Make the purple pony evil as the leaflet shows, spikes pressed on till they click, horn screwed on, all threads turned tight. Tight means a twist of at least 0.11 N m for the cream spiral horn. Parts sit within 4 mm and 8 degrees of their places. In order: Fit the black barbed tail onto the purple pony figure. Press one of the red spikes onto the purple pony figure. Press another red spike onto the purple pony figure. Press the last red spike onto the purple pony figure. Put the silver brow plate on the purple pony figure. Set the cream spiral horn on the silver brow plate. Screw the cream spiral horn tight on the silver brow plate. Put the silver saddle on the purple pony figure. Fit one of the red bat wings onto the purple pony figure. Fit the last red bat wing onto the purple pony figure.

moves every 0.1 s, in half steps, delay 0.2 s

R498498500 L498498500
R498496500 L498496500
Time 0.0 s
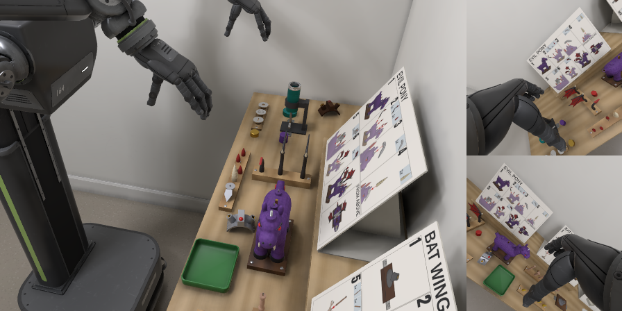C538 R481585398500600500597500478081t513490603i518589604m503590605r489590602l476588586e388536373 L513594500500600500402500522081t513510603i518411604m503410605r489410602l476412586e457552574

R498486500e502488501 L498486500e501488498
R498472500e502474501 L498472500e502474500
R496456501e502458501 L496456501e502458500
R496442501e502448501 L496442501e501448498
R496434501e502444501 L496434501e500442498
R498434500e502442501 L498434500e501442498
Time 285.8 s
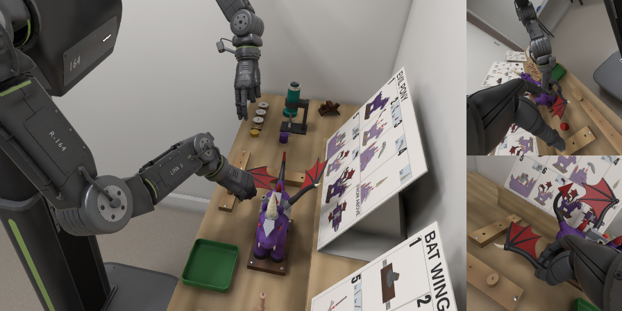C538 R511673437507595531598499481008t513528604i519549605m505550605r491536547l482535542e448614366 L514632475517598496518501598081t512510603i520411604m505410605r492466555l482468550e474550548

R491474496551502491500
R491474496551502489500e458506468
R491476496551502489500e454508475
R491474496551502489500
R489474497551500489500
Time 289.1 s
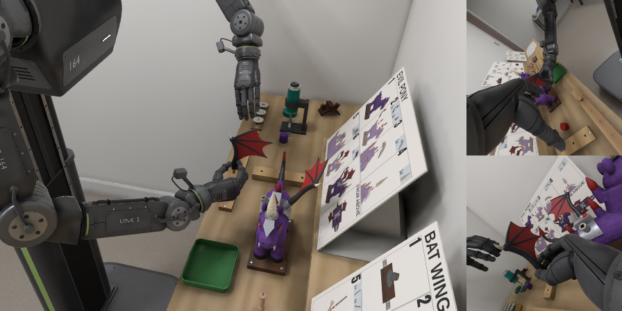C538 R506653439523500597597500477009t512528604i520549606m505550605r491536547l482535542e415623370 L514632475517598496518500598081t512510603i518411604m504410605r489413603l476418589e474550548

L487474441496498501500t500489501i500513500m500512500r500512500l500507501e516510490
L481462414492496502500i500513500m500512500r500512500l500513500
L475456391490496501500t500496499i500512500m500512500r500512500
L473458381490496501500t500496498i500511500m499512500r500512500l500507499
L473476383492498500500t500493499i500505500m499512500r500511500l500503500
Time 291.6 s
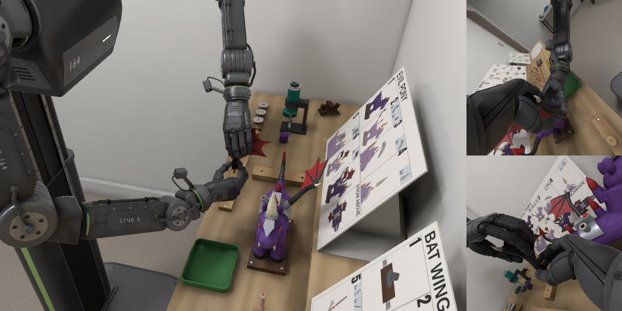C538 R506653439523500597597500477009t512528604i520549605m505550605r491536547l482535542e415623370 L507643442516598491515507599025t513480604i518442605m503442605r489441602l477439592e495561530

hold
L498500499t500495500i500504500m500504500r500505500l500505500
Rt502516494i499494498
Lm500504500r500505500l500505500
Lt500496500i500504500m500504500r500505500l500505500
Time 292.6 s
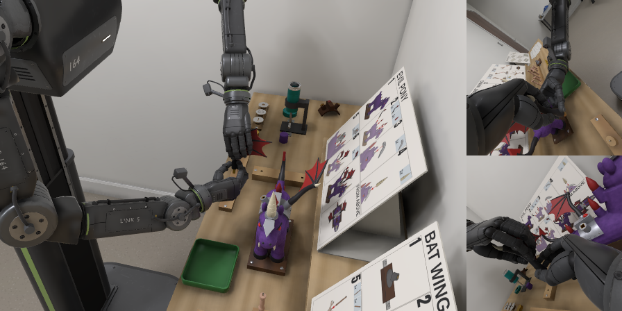C538 R506653440523500597597500477009t512528604i520549605m505550605r491536547l482535542e415623370 L507645442516598491515507599010t513472604i518449605m503449605r489450602l476449592e495562530

Lt499500500i500499500m500505500r500501499
L498500499m500505500
Lt500493498i500503499m500500499r501502499l501501500
Lt501484495i500507498m500501498r501501500
Lt502477491i499511496m501503497r500502499
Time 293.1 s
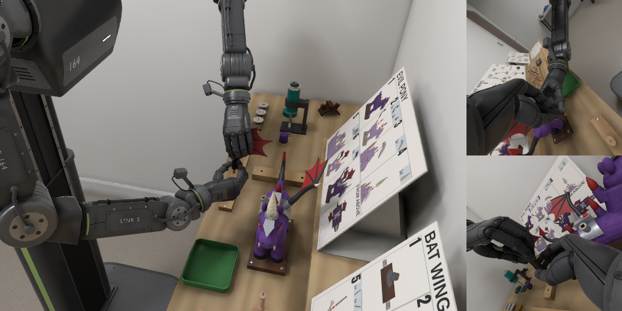C538 R506653440523500597597500477009t512528604i520549605m505550605r491536547l482535542e415623370 L507645442516598491515507599008t513472605i518449605m503455606r489454602l476455592e495562530

Lt502478490m501505497r500503499
Lt502480491i499511496m501506497l500501499
hold
Rt501514495i499492497 L498500499t502481492
Lr501503499
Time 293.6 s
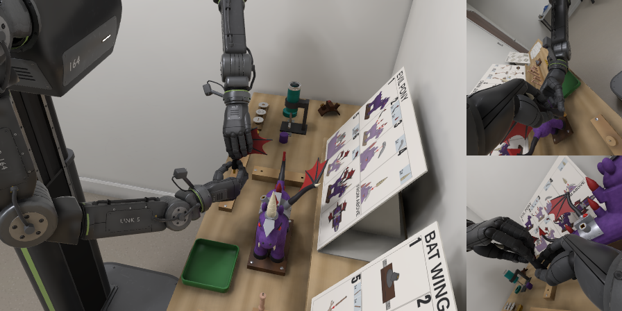C538 R506653439523500597597500477009t512529604i520550606m505550606r491536547l482535542e415623370 L507645442516598491515507599003t513468604i517450605m504454605r489455602l477456592e495562530

hold
hold
Rt501507498i499496499m500495498
Rt500501500i499500500m500499500
Rt500499500i500501500m500501500
Rt500499500i500502500m500502500
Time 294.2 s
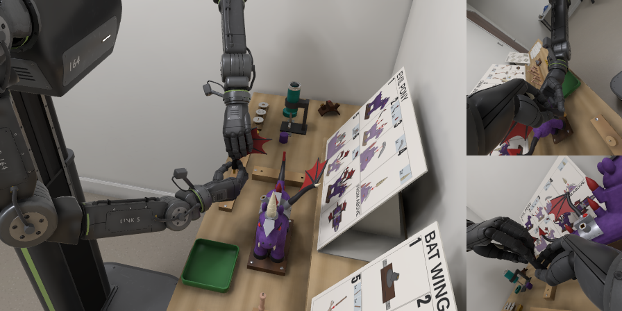C538 R506653439523500597597500477009t512528604i520549605m505550606r491536547l482535542e415623370 L507645442516598491515507599003t513468604i518451605m504454605r490456602l477456591e495562530

Rt500498500i501502500m500502500
Rt500497500i500503500m500503500
Rt500491500i500510499m500508499r500500502l500499503 Li499513495m500505498
Rt500493500i500511499m500508499r500499503
Ri500507500r501497504l501498505
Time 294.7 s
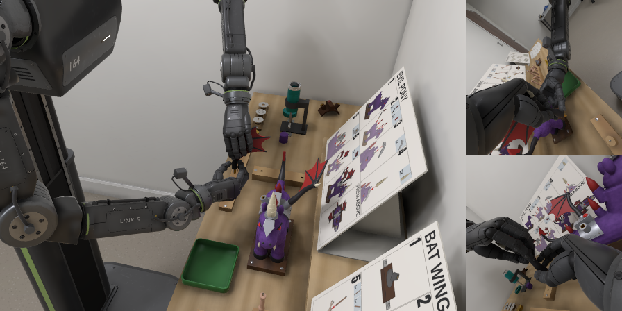C538 R506653439523500597597500477015t512525604i520552606m505553606r491536547l482535542e415623370 L507645442516598491515507599003t514468604i518450605m504454605r490457602l477456591e495562530

Ri500502500m500502500r500499505l500499502
hold
Ri500499500r500500503l500500501
Rr500500502
hold
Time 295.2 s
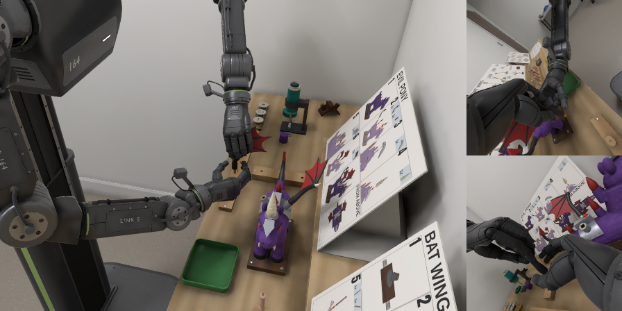C538 R506653440523500597597500477030t512519604i520562605m505561605r492534552l482533547e415623370 L507645442516598491515507599003t514468604i517450605m504454605r490457601l477456591e495562530

Rr500500501l501500501
Rl501500501
Rl500500501 Lt500482493
Rl500500502
R497498497
R494498487
R491498475
R484500457e481496474
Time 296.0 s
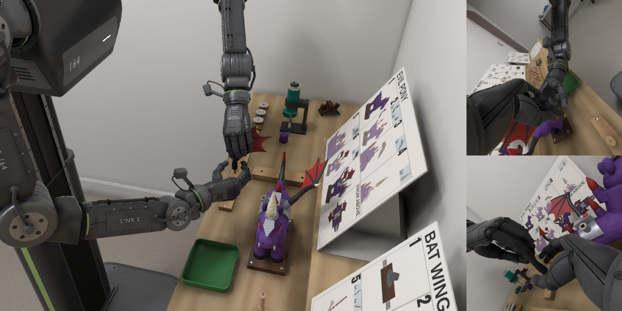C538 R506653439523500597597500477030t512518604i520561605m505561605r492534555l482533550e415623370 L507645442516598491515507599003t514468604i517450605m504454605r490457601l477456591e495562530

R476498440
R464498418498500499500
R456496404491500498500
R457492402478498495500
R464484412467496492500
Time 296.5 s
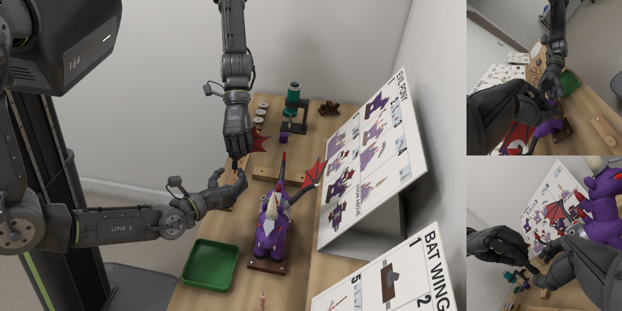C538 R503653431523500597597500477030t512518604i520561605m505561605r492534555l482533550e411622365 L507645442516598491515507599003t514468604i517450605m504454605r490457601l477456591e495562530

R470480425458496490500
R474478434454496489500
R475478438451496488500
R476478440451494488500
R476478440451494488500 Lt499483493
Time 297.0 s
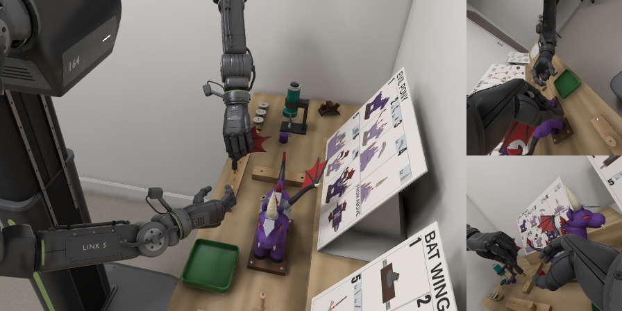C538 R496651414522521595597491479030t512518604i520561605m505561605r492534555l482533550e404616347 L507645442516598491515507599003t514468604i517450605m504454605r490457601l477456591e495562529

R478478442452494490500
R478480442452496490500
R476480442452496490500
R476480442451496488500
R476480442449494489500
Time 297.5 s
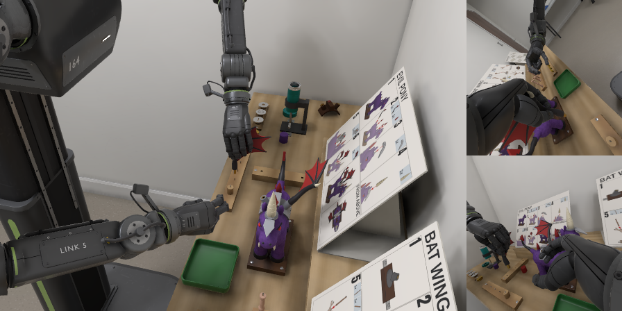C538 R492648402521550584597479488030t512518604i520561605m505561605r492534555l482533550e403606330 L507645442516598491515507599003t514468604i517450605m504454605r490457601l477456591e495562530

R477482444449494489500
R477480444450496490500e521422437 Lt499483493i500514494
R477480444450496490500
R477480444452496490500
R477482444452494490500
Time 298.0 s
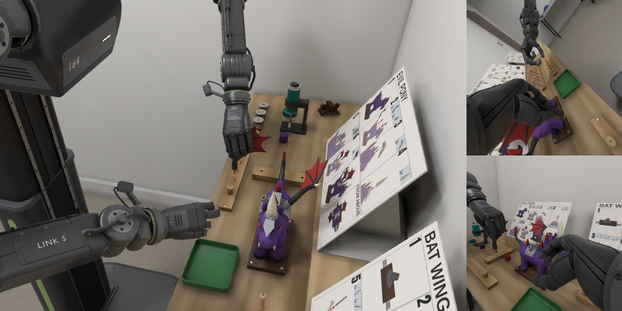C538 R488645390524573564595469500030t512518604i520561605m505561605r492534555l482533550e404592317 L507645442516598491515507599003t514468604i518450605m504454605r490457601l477456591e495562530

R475482445452494490500 Li498512496
R475484445450494490500
R476484446450496490500
R478484448452496490500
R479486454456496491500
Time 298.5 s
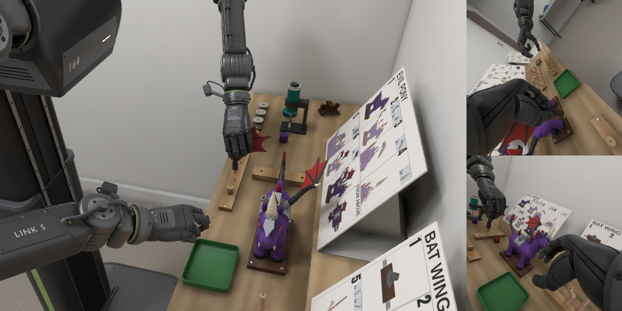C538 R484642378528589537593465514030t512518604i520561605m505561605r492534555l482533550e405578309 L507645442516598491515507599002t513468604i518451605m504454605r490457601l477456591e495563530

R484488463465496493500
R487492474476498494500
R492496486
hold
Li499513494
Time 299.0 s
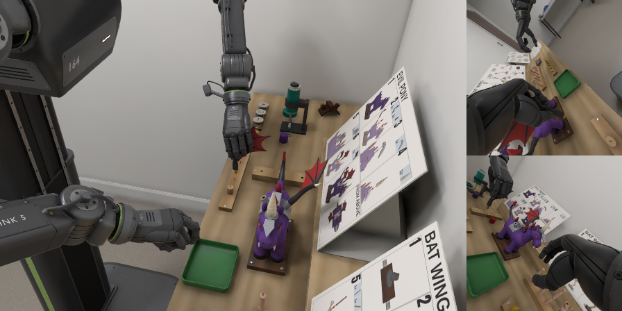C538 R481640369532594513590465525030t512518604i520561605m505561605r492534555l482533550e403571306 L507645442516598491515507599002t513468604i518451606m504454605r490457601l477456591e495563530

R498498501498500501500
hold
hold
R498500501
L498498499
